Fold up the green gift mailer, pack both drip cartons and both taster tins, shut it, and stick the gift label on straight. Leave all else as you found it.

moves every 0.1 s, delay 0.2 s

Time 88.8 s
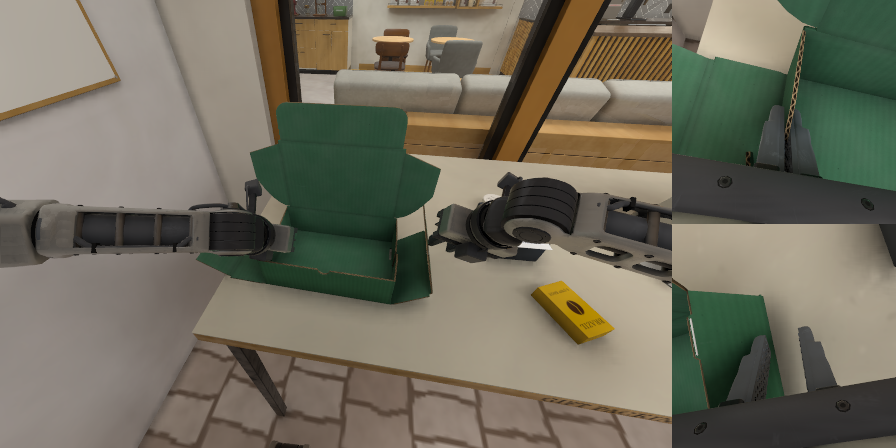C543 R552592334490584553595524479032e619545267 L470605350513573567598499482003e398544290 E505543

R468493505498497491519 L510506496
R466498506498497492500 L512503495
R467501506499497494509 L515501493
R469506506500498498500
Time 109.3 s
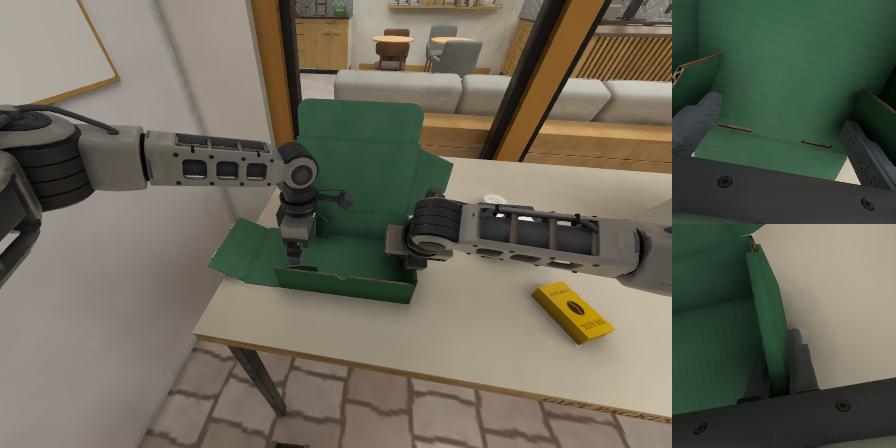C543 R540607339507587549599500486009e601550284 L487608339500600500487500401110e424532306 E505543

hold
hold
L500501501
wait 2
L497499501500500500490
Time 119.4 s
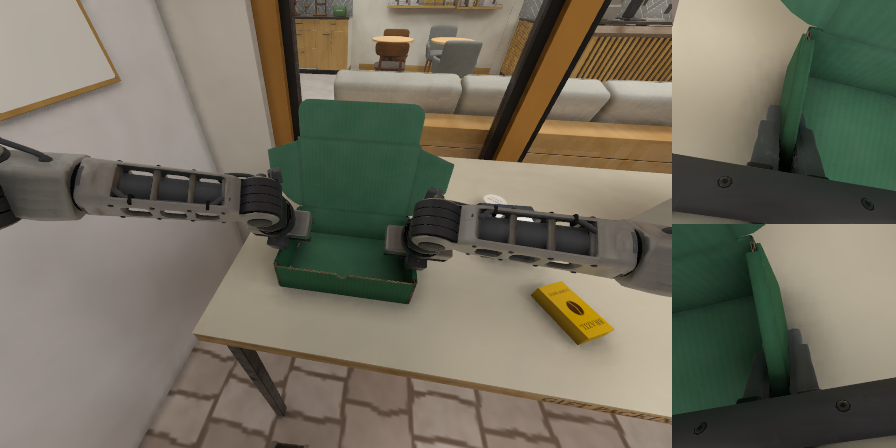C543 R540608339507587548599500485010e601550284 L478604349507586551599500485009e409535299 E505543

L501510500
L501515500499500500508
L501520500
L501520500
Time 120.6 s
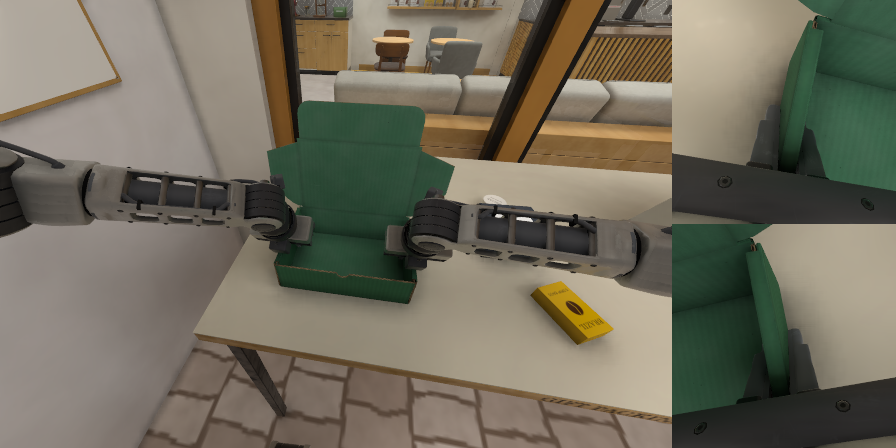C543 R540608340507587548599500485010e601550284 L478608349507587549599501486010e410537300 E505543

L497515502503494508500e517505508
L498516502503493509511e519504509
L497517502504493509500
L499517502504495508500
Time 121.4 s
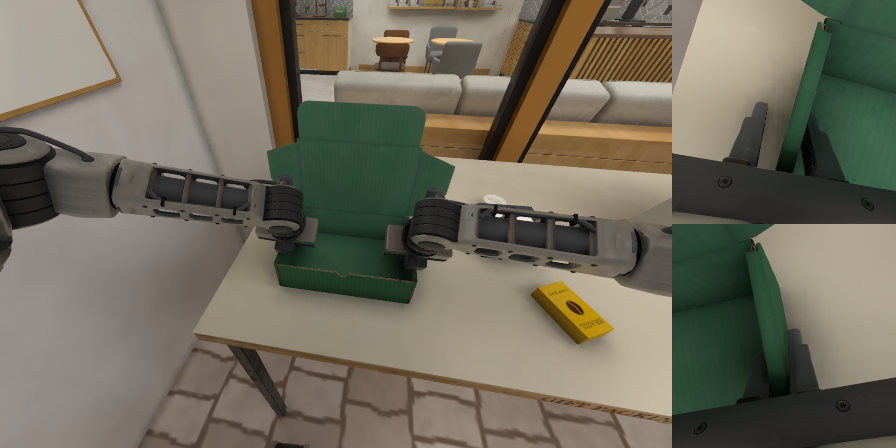C543 R540608340507587548599500485010e601550284 L475608350490586550599516493031e417536303 E505543

R500485502501499500531 L505498501502502495509
R500466502 L505483501502503493500
R501454497501500500509e506476501 L504468501502503493503
R503452486498500500500 L502459497501503494500
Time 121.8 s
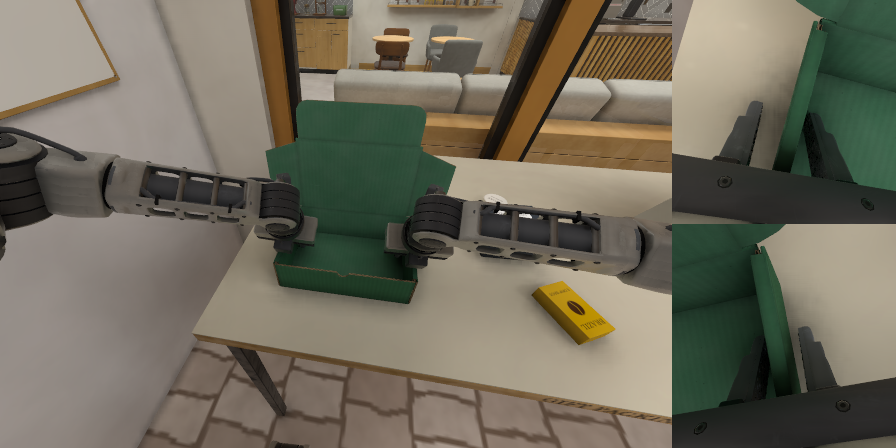C544 R540605339507587548599500486040e601549284 L476607349494587549599511491040e414535302 E505543

R506457476494500501511e505486497 L498458493499503495508e483478490
R509462467491500501500e513480491 L492462485496502497500e482477487
R510467464490500501500e514476490 L487466477493501499509e482481486
R507479476 L483469472492500500500
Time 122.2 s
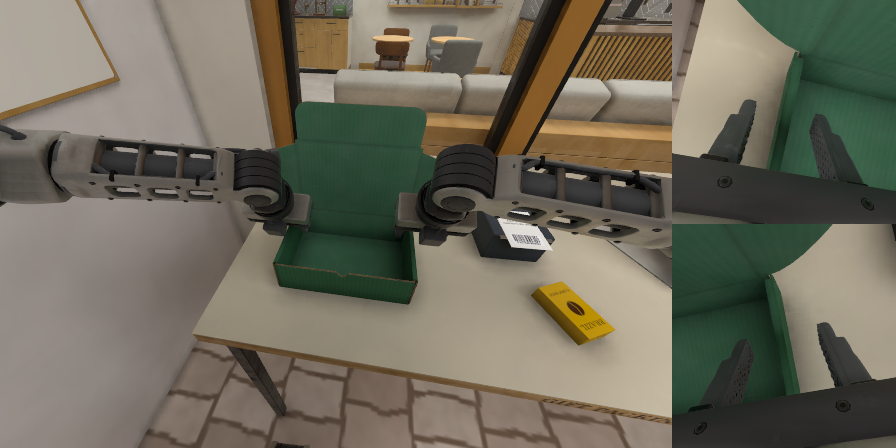C544 R541586334506589545599500486060e605541283 L477592347505587549599502486051e407529298 E505543

R502494491 L483473472492500501500
R500501499 L489484482494500501500
R500501500499500500500
hold
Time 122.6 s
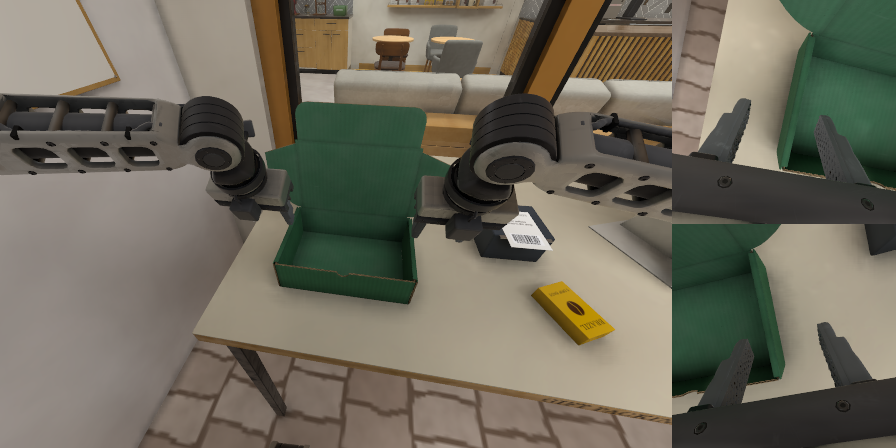C543 R544576324506592538599500486060e609534280 L471578336506591540599500485060e399522291 E505543

hold
hold
hold
R500501499 L500500500
hold
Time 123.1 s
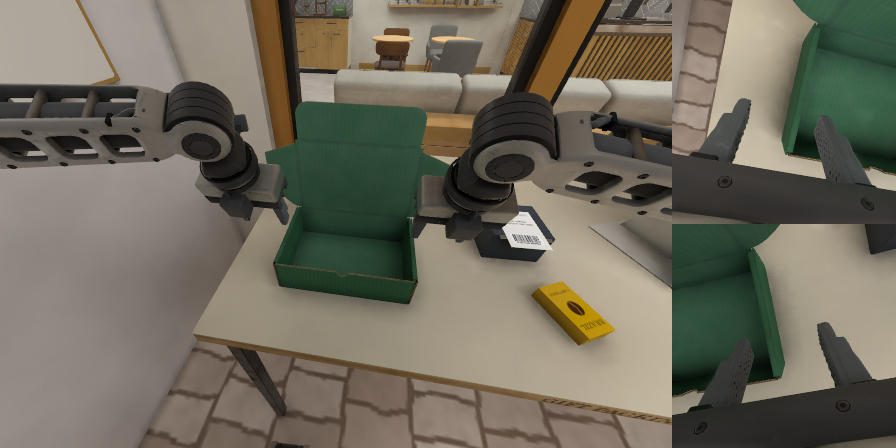C544 R544576324506593537599500486060e608534280 L470577335506592538599500485060e399521290 E505543

R500501499
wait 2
B500500499
B500500489
B500500471
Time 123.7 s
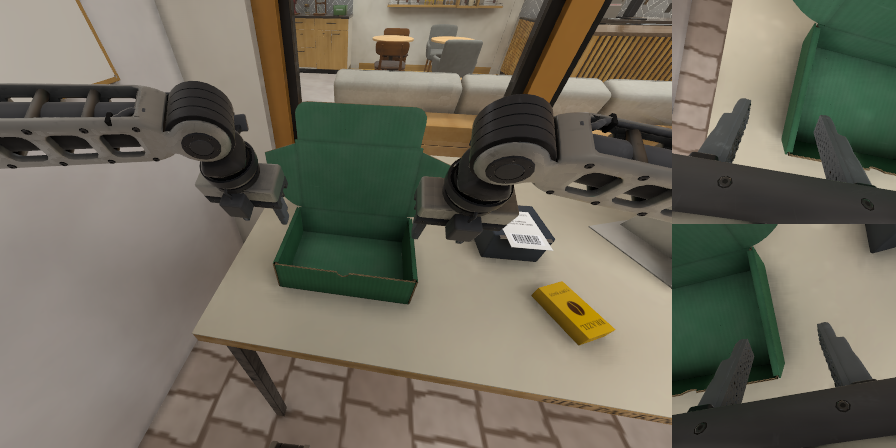C544 R544577323506593537599500486060e609534280 L470577335506592538599500485060e399521290 E505543

R501500500 B500500454
B500500446
R501500499 L501500500 B500500448
B500500459
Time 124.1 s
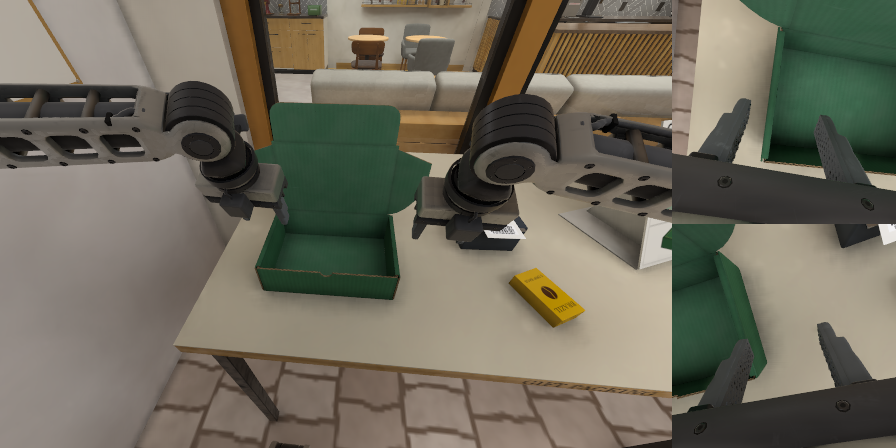C544 R544577323506593537599500486060e607534282 L470577335506592538599500485060e397521288 E505543

B500500477
R499500501 L499500499
R498500501 L498501499
hold
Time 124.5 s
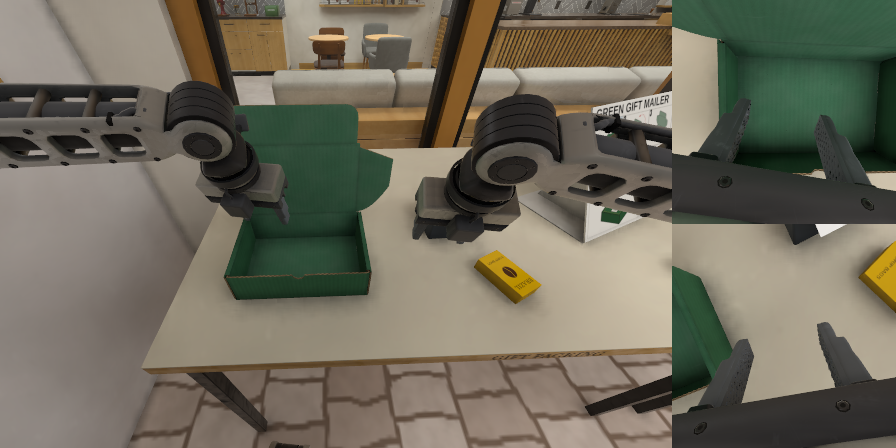C544 R544577323505593537599500486060e609534280 L470577335506593538599500485060e399521290 E505543

hold
hold
E490498
E465491
E436483
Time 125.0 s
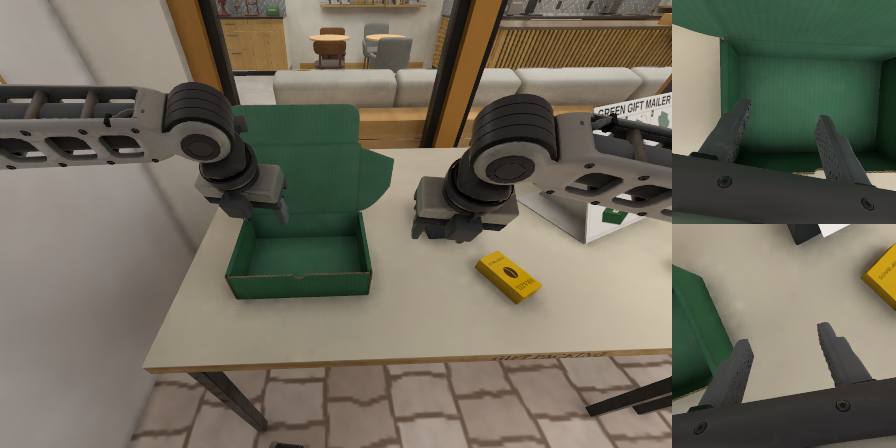C544 R544577323506593537599500486060e609534280 L470577334506592538599500485060e398521290 E505543

E418478
E421478
E445485
hold
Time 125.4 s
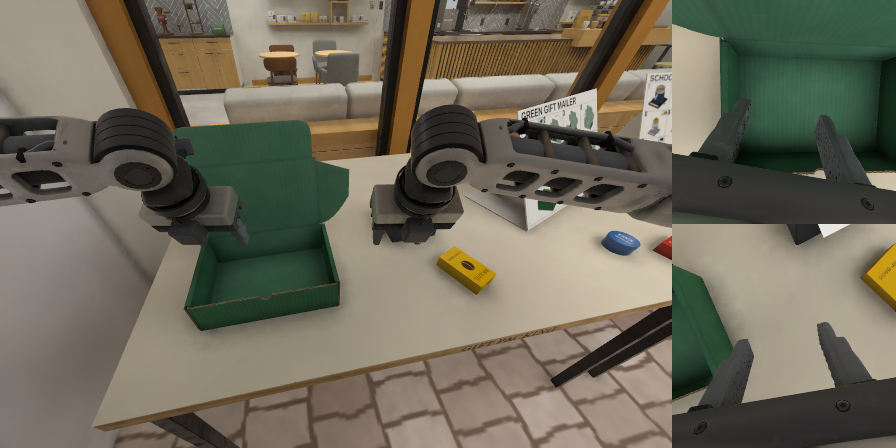C540 R523578329498593537600500507060e595536301 L448578325498592538600500506060e388522267 E493540

hold
hold
hold
hold
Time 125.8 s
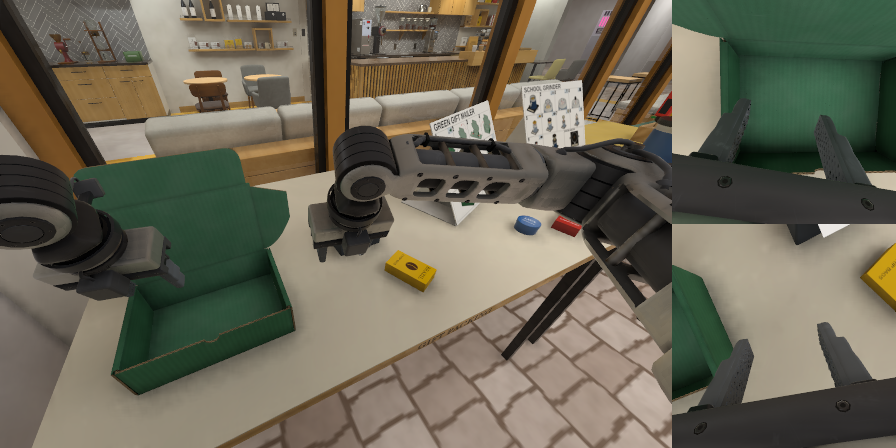C537 R503579331491593536597500525060e580537316 L431579313491592537597500525060e382524244 E482537

hold
R517502506496493498505
R534504513493486495510
R542505516491484495500
R541504515491484495505
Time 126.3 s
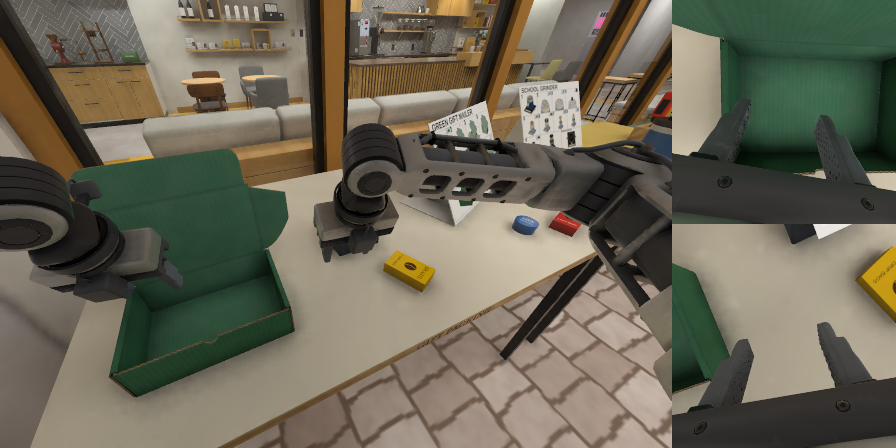C537 R508580333491594532595498532070e583537316 L430579312491592537597500525060e382524244 E482537

R542504515491484494500
R542504515491484494505
R542505515491484494500
R542505515492483494505
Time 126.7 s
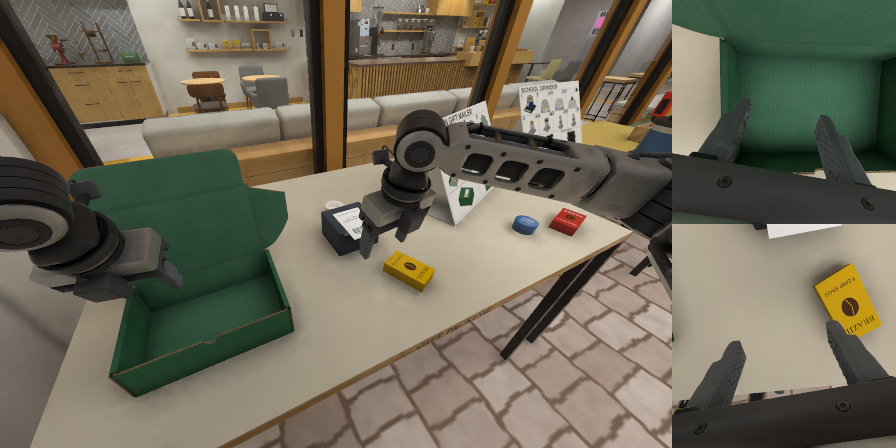C537 R526582340492598517584497554080e596537308 L430579312491592537597500525060e382524244 E482537

R542504515492483494500
R539503514492485495500e506496495
R525502509495491497500
hold
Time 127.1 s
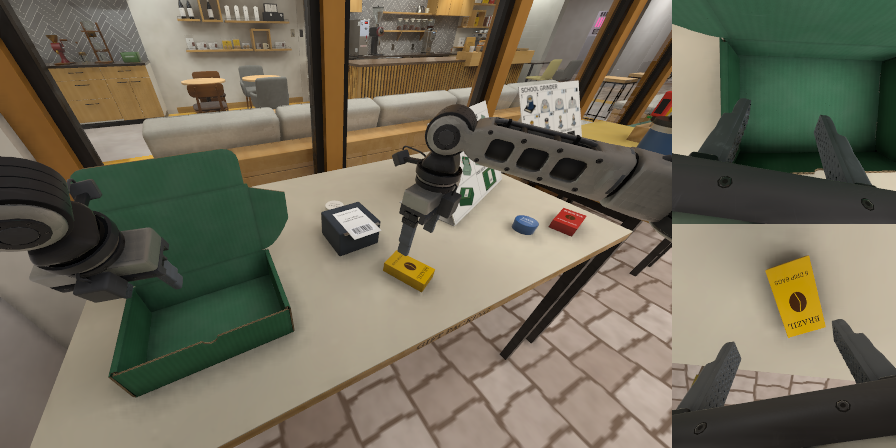C537 R544583346498600503568499573085e603537303 L430579312491592537597500525060e382524244 E482537

R501501500500499499500
hold
hold
R494521504
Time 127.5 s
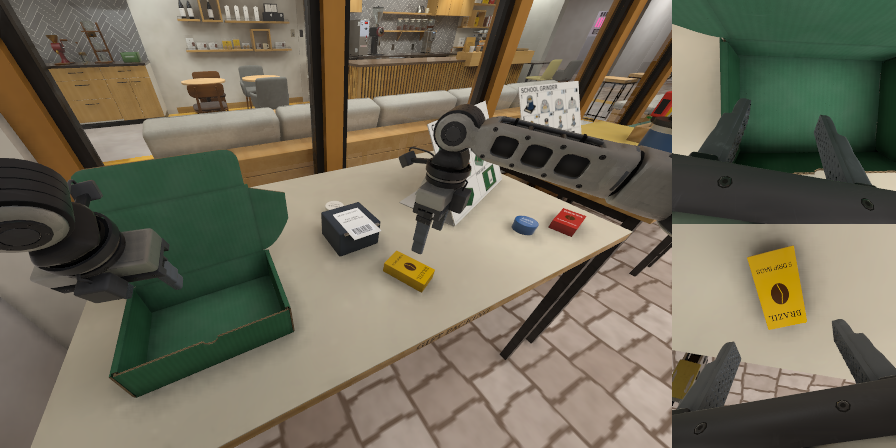C537 R548584348500600500564500577085e604536302 L430580312491592537597500525060e382524244 E482537

R490542507
R490549507
R493544505
R496538502
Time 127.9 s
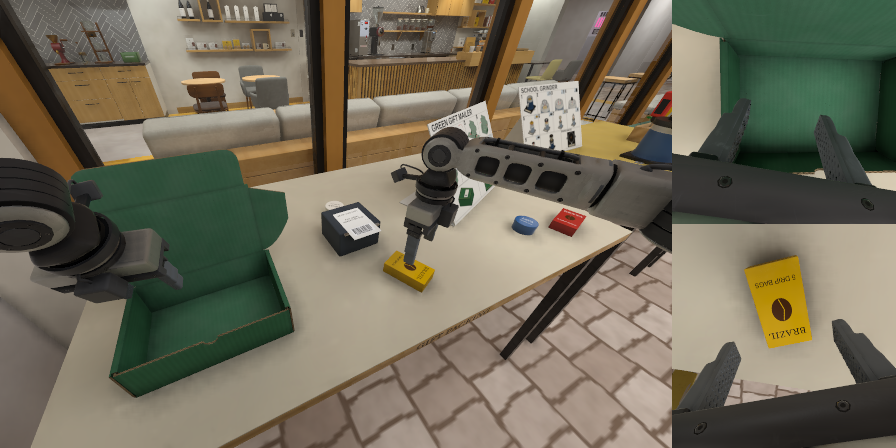C537 R545596349500600500564500577085e602539304 L430580312491592537597500525060e382524244 E482537

R499533500
R500520500
hold
hold
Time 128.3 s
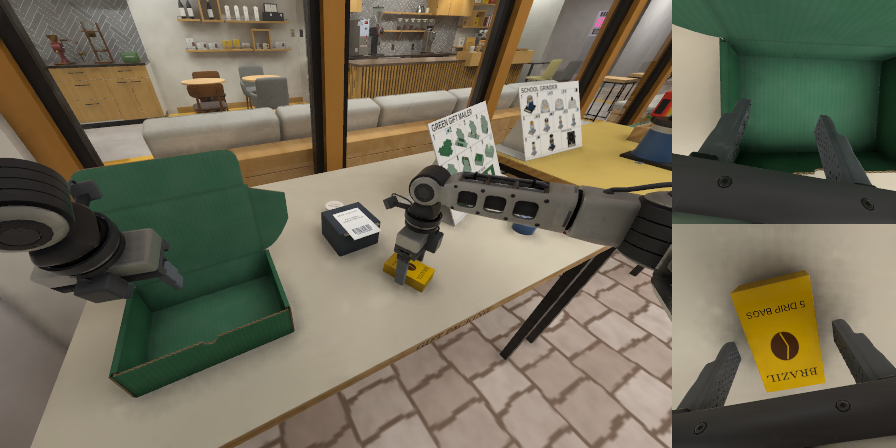C537 R544611350500600500564500577085e599546305 L430580312491592537597500525060e382524244 E482537

R500499500500500500467
hold
hold
hold
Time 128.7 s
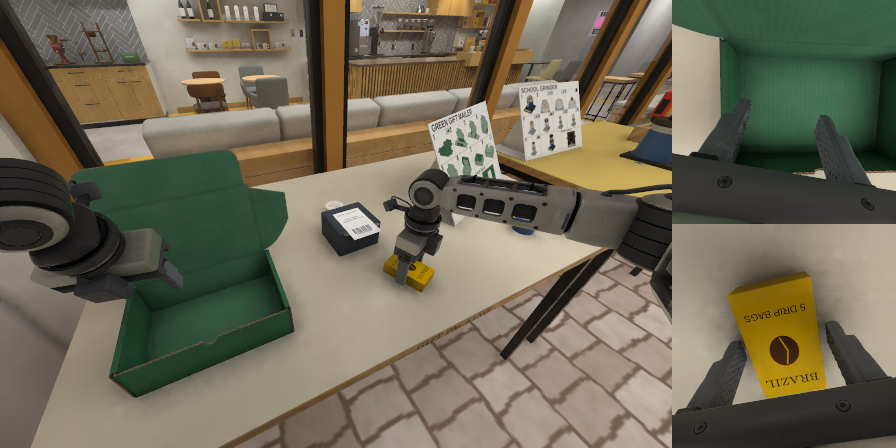C537 R544612350500600500564500577059e599546305 L430580312491592537597500525060e382524244 E482537

hold
R500500500500500500493
R500500500500500500504
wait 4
R500476500e503488500 L507490479493499498500
R499454500 L514480458486497496500
R497446498500501500500 L516475449483497496500
R493452497 L516476450483497495500
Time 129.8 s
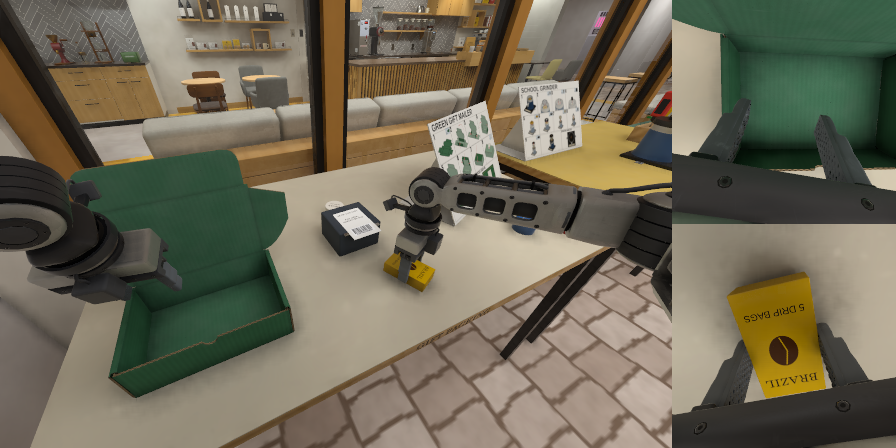C537 R544608350500600500564500577057e599544305 L432578309492594533597500526060e382523243 E482537

R483463494500502500500 L517476450483497495500e500485493
R471474490500504500500 L516477452483497496500
R460486486500506500500 L510485469489498497500
R452494483500507500500
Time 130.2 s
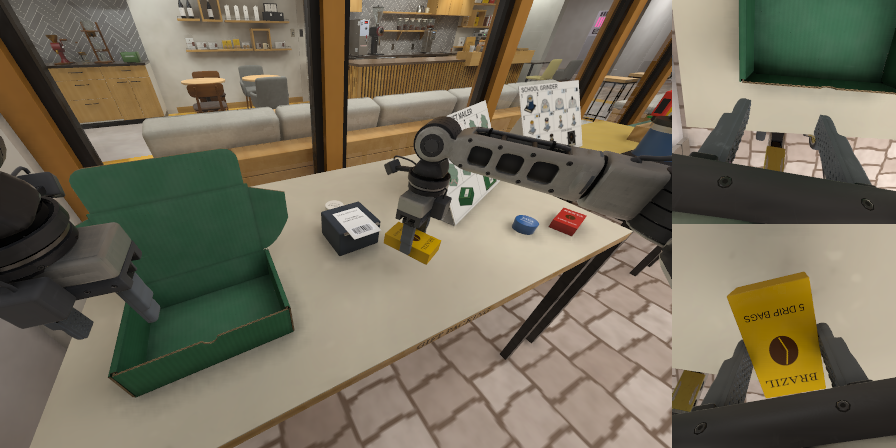C537 R540588349500600500565500576057e598538306 L439568288498599510595499530060e382517240 E482537

R448498482500507500500e466498519
R448499482500507500500 L500500500499501500500
R448499481500507501500
R448499481499507501500
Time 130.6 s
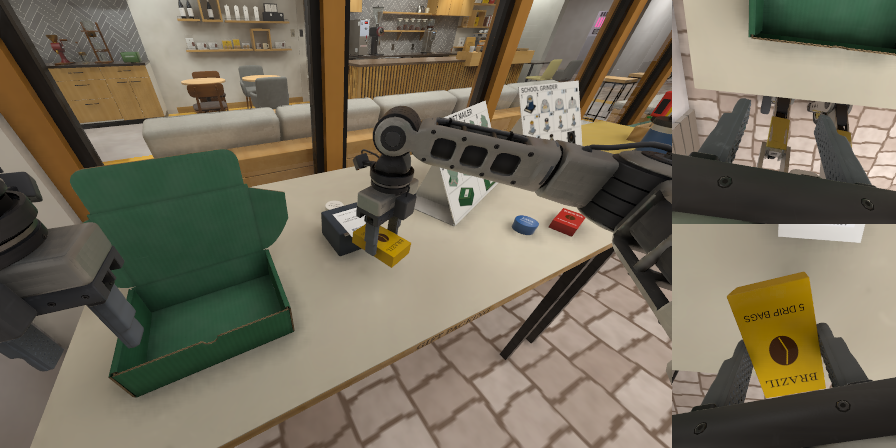C537 R521584342500600500572499569057e587537314 L441564280500600501595500532060e382515239 E482537

R448499481499507500500
R448499481500507500500e455498509
R448499482501507501500e454496506
R448499482500507501500e451496503
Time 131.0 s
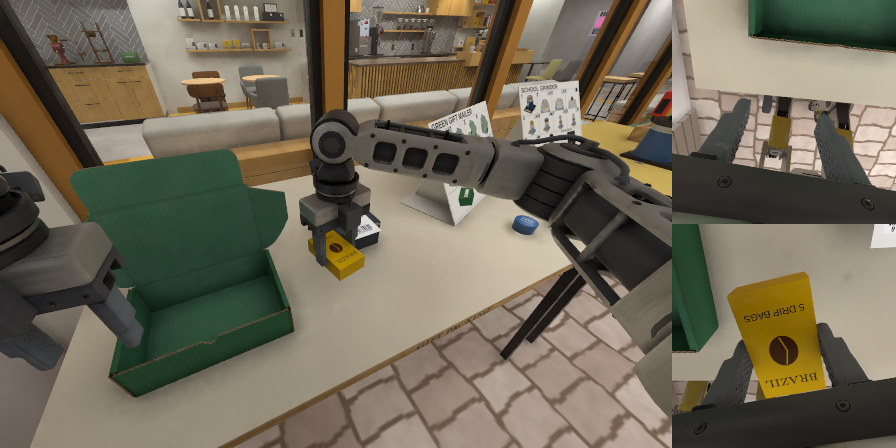C537 R499583334500600499579500561057e568537320 L441564280500600500595500531060e382515240 E482537

R448499481500507500500
R448498481500508500500
R448498482500508501500
R452499483500507501500
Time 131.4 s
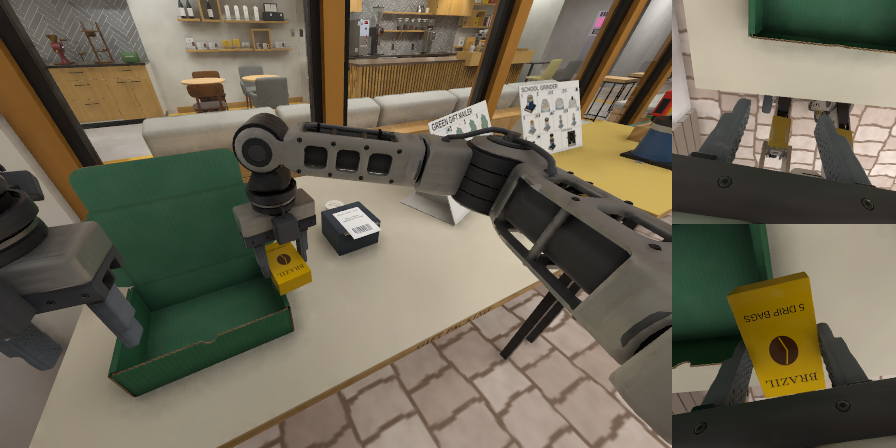C537 R476583326501600500585500552057e547535321 L441563280500600500595500531060e382515239 E482537

R470499489
R489499496
hold
hold
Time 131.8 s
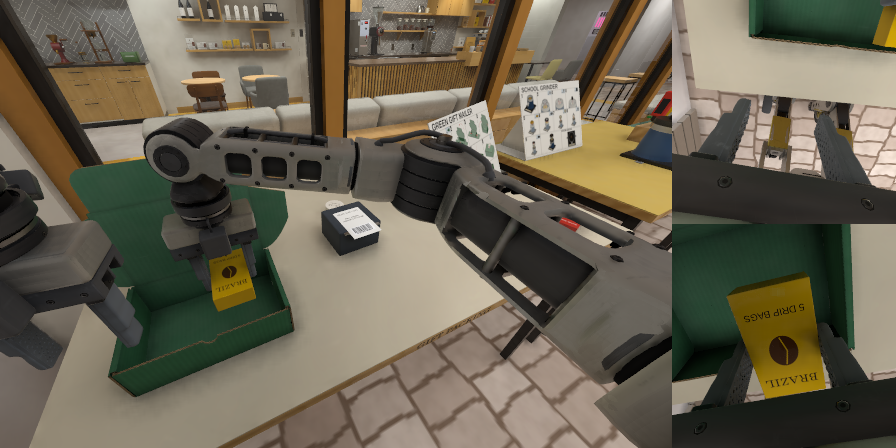C537 R457582319501600500590500544057e529535317 L441563280500600500595500531060e382515240 E482537

R498517507
R495533513
R493540514
R493536512e493513496
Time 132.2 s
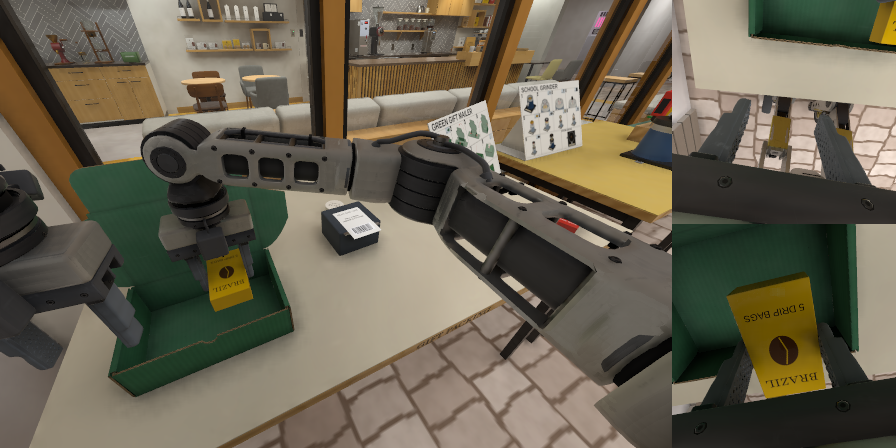C537 R457584320500600500590500544057e528536317 L441563280500600500595500531060e382515240 E482537

R496533508
R498529506
R499528502
R500524500501500500515
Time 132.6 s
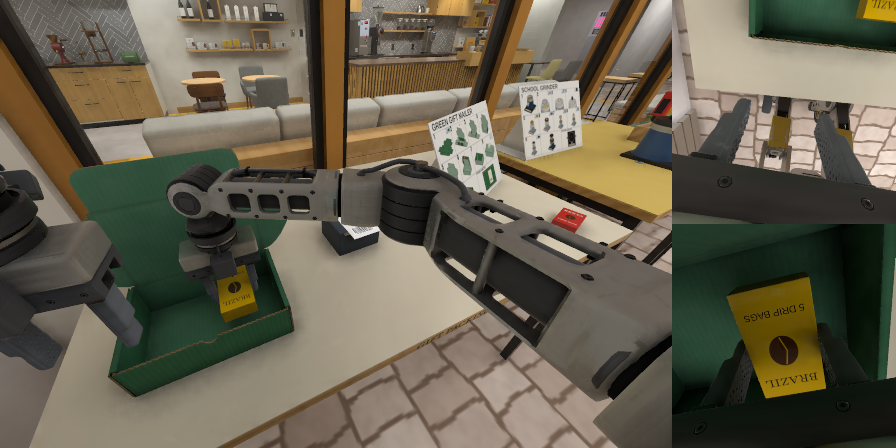C537 R454601325500600499590500544057e526543315 L441563280500600500595500531060e382515240 E482537

R500515500
hold
hold
hold
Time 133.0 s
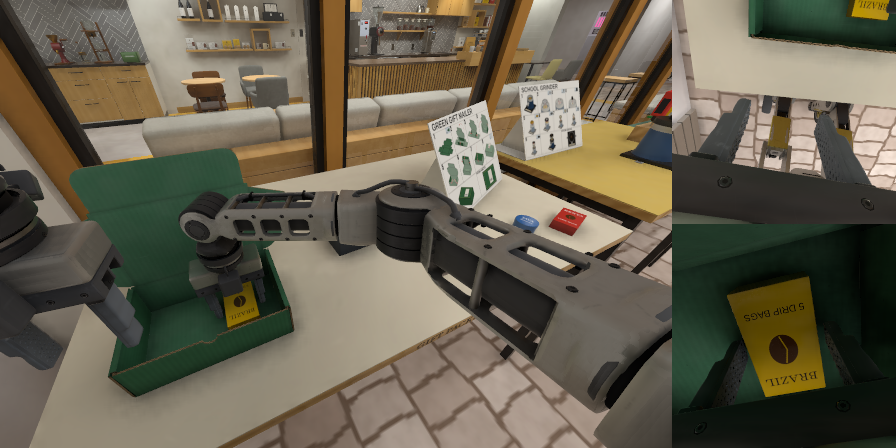C537 R454610325500600500590500544072e525548314 L441563280500600500595500531060e382515239 E482537

hold
hold
hold
R500499500
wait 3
R501479498
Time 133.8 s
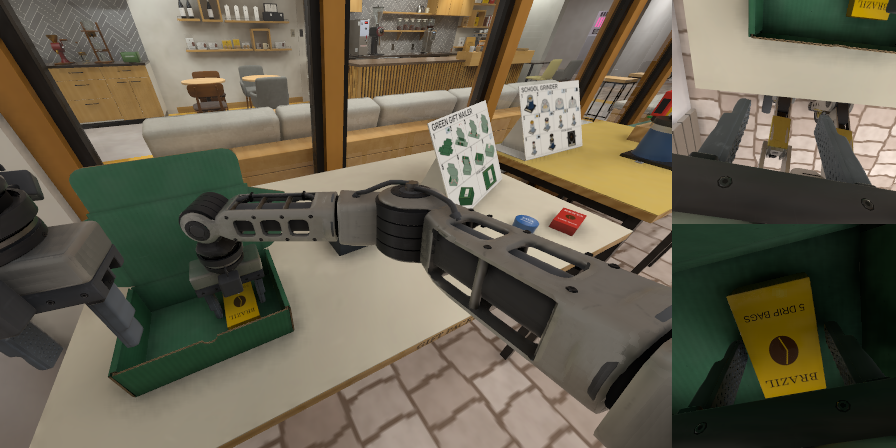C537 R454610325500600500590500544072e525548314 L441563280500600500595500531060e382515240 E482537

R502458496
R504449495500501500500
R506451494500502500500e506475505
R510453494501504500500e511472506
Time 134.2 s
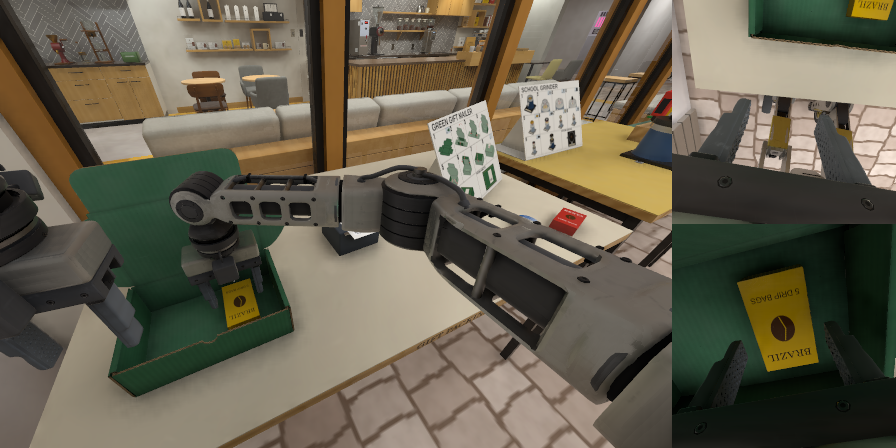C537 R455599324500600501590500544072e526544315 L441563280500600500595500531060e382515240 E482537

R516455494502506500500e514474506
R522458493503509500500
R526458493505512501500
R528461495505513500500
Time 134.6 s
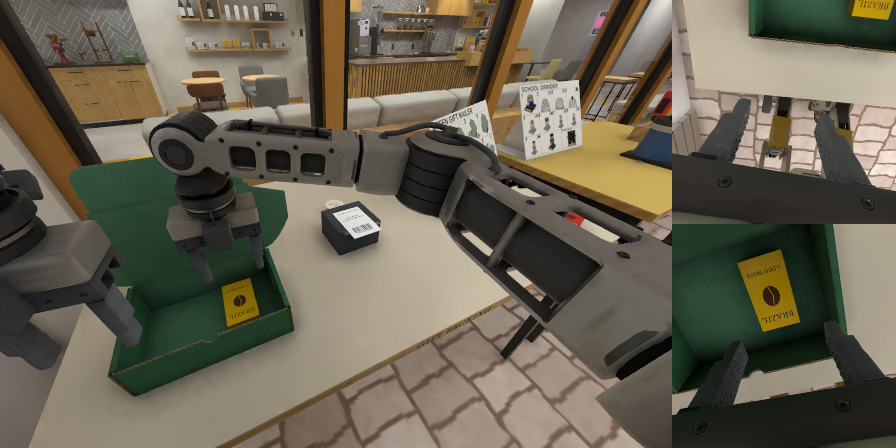C537 R460579322499600503593499537072e531534317 L441563280500600500595500531060e382515239 E482537

R527461499505513500500e523469501
R524462504505513500500e522460497
R521462510505513500500e519461494
R517462518505513500500e514469493
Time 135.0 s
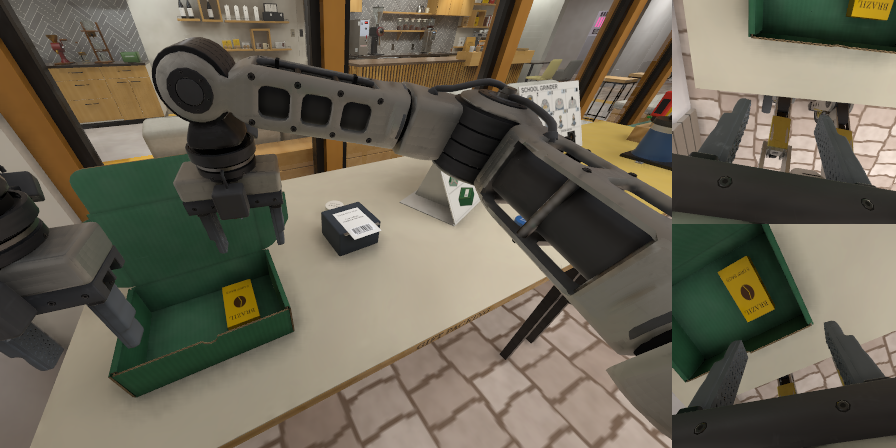C537 R472562320500599511598498519072e541523319 L441564280500600500595500531060e382515239 E482537

R514462525505513501500e510469491
R511463530505513501500e505472490
R509463533505512500500e499477490
R508464535505512500500e495476488
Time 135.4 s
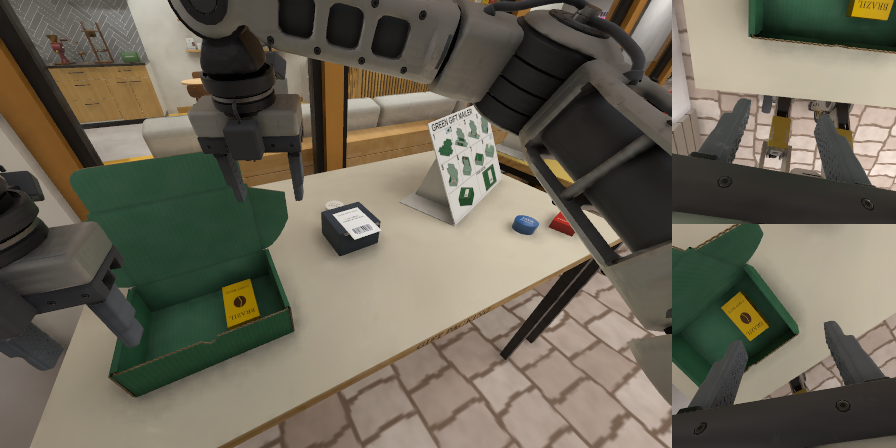C537 R479545329501598519600499499072e548508316 L441564280500600500595500531060e382515239 E482537

R507466533505511500500e493478488
R505478521504507500500
hold
hold
